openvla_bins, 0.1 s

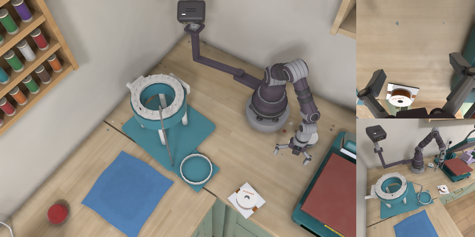R 394 140 1171, -3 60 80, 92 32 -21, 92. Camera 1176, -9 -52 -85

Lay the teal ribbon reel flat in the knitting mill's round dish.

142 115 135 127 135 137 255
